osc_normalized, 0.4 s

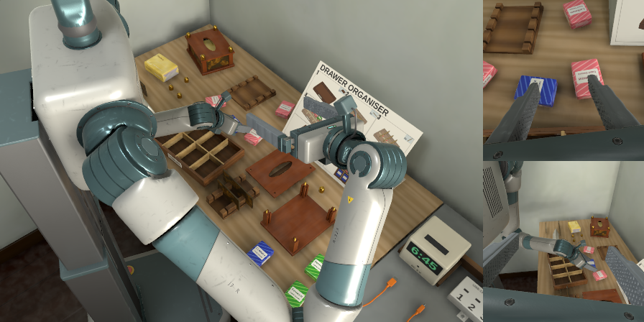R 388 -155 580, -22 91 -34, 97 19 -14, 128. L 449 297 78, 59 38 -71, 53 -85 -1, 71. Base. Camera 108 -726 1205, 20 59 -78, 95 -32 0

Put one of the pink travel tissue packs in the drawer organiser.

[0.001, -0.002, 0.000, 0.000, 0.000, 0.000, -1.00, 0.239, -0.059, -0.127, 0.025, -0.031, 0.036, -0.11, 0.000, 0.000, 0.000]
